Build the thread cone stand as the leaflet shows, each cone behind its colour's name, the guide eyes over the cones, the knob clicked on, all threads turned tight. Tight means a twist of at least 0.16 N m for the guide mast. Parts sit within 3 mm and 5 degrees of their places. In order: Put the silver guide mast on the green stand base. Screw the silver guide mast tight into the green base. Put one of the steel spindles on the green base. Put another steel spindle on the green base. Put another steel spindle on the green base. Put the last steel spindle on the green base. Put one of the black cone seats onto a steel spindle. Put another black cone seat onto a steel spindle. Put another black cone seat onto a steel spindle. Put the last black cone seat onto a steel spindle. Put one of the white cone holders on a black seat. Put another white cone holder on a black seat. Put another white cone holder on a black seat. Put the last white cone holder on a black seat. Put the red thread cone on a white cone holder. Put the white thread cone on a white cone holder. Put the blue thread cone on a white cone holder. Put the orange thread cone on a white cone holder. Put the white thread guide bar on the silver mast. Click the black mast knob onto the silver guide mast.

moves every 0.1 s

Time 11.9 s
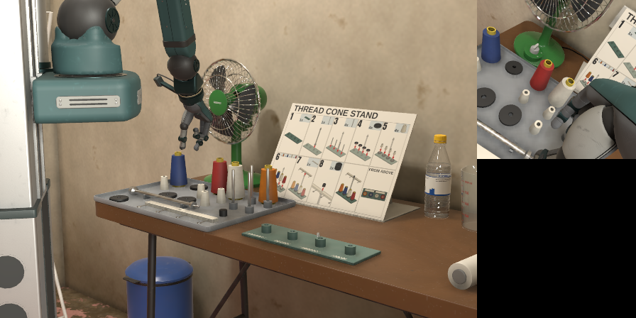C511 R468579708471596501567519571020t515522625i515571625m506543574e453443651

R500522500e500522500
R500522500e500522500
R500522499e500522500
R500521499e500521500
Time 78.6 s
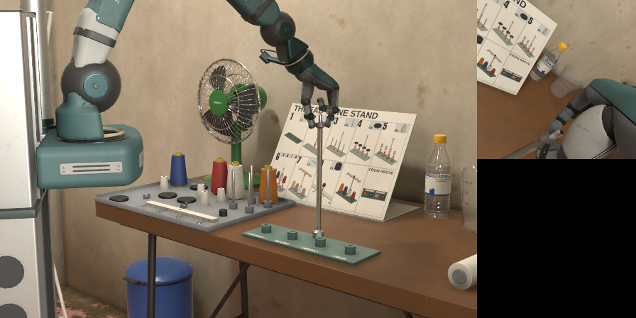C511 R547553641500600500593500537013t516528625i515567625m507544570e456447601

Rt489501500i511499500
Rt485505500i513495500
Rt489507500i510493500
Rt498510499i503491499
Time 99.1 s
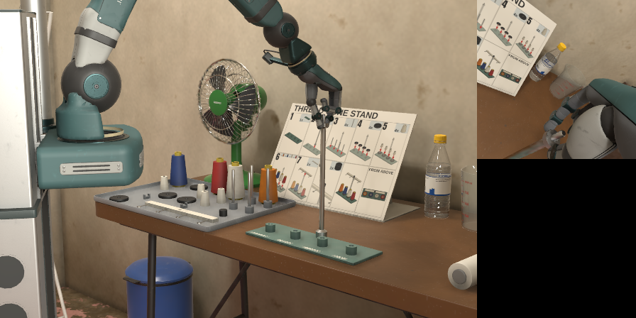C511 R548554641500600500593500537002t503535623i522559625m507545569e458448601

Rt506494501i500507500
Rt505496501i498505501
Rt505497500i495503500
Rt506498500i494501500
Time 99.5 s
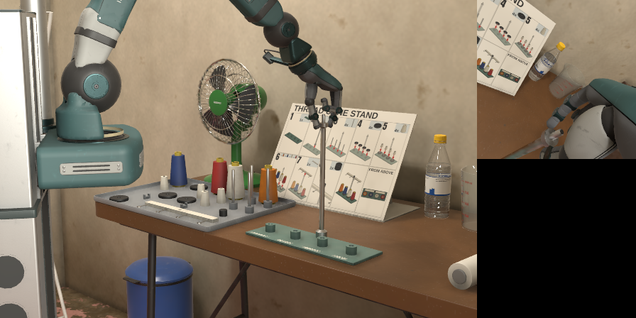C511 R549553641500600500593500536013t511528624i520567625m507545569e458448601

Rt499500500i501500500
Rt501500500i499500500m500499503
Rt502499500i497500500m499499505
Ri497500500
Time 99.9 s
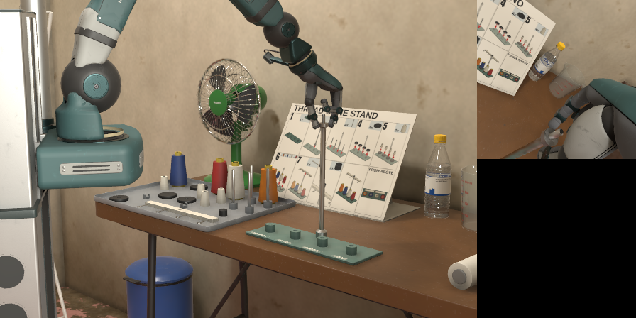C511 R549553641500600500593500536013t513527624i517568625m507544572e458448601

Rt502496500i498503500
Rm500500501
hold
Rt500499500
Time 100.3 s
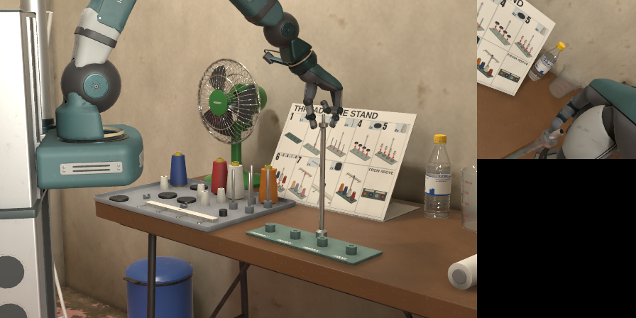C511 R549553641500600500593500536019t515524624i515570625m506543574e458448601

R499494502
R496484506500498500500
R489484515500496500500
R481498528500492500500
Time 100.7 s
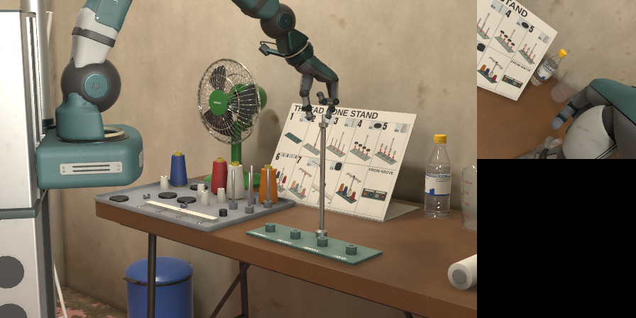C511 R546549645500600500592500540019t515524624i515570625m506543574e454447601

R475514538500490500500
R472521542500489500500
R471523542500489500500
R471522543500489500500
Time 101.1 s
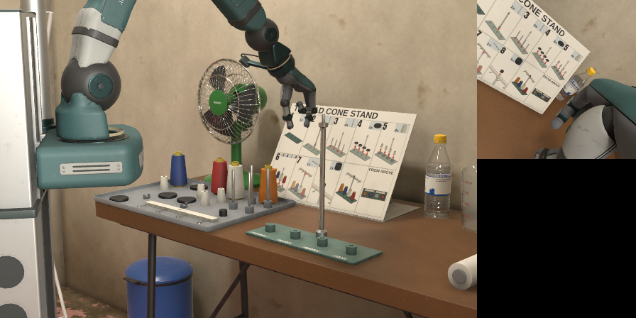C511 R535557661500600500584500554019t515524624i515570625m506543574e455448606

R471522543501489500500
R471523543501489500500
R470523543500489500500
R470522544500489501500
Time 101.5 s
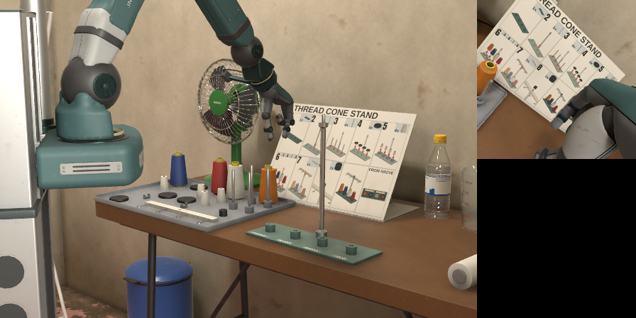C511 R525565676500600500576500565019t515524624i515570625m506543574e458451614

R470522544501490500500
R470523543501490500500
R472524541500490500500
R474526538500491500500
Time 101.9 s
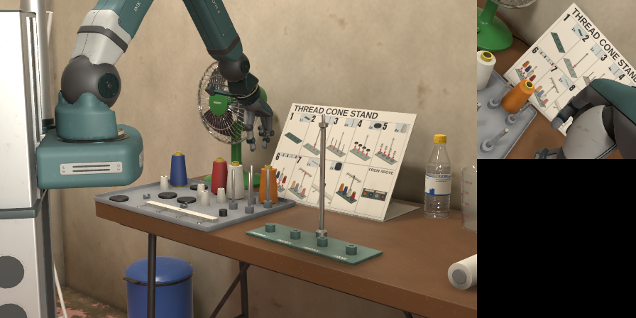C511 R512576695500600499564500577019t515524624i515570625m506543574e460456625

R479528530501493500500
R487529517501496500500
R494524507
R497513502
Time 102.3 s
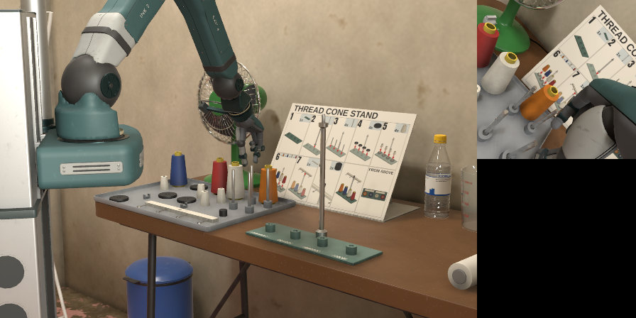C511 R508587702500600500560500580019t515524624i515570625m506543574e462463634

hold
hold
hold
R500512500t500505500i500496500
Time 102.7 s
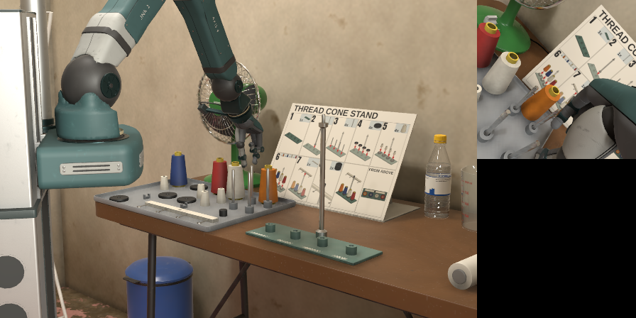C511 R508587702500600500560500580019t515524624i515570625m506543574e463463635

R499524500
R500528501t500505500i500496500
R500524500t500501500i500499500
R500514499t500505499i500495499m500500499
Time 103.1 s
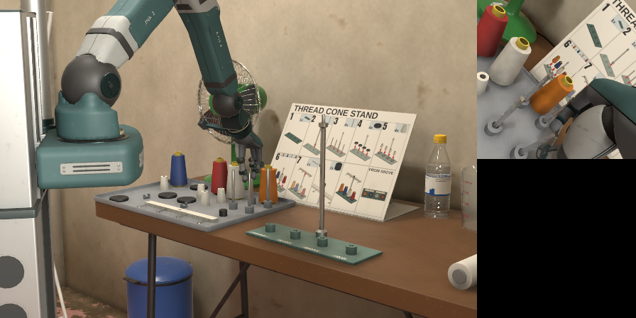C511 R507598702500600500560500580012t515529624i515567625m506543574e466469640

Rt500501500i500498500m500500501
Rt500505499i500495499m500500499
Rt500498500i500502500m500500501
Rt500504499i500496499m500500499
R500500500t500502501i500498501m500500501
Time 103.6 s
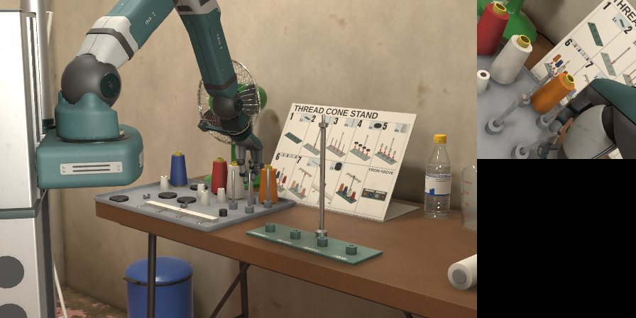C511 R507598702500600500560500580007t515531624i516564625m506543574e467470640

Ri500498501
Rt500502501i500498501
Rt499504500i500495500
Rt499505500i500494500
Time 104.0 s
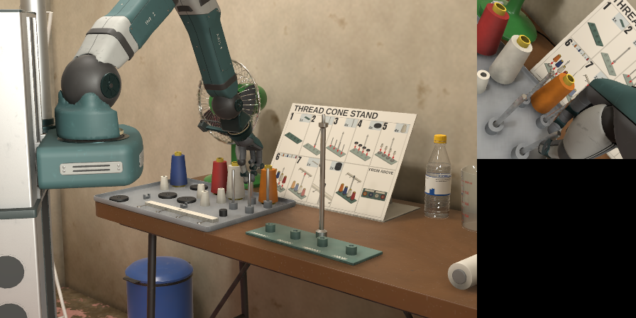C511 R507598702500600500560500580002t515535625i516560626m506543575e467470641

Rt500505500i501494500
Rt500501500i500497500
Rt501504498i501495498m500500499
Rt501508497i501492497m500500497
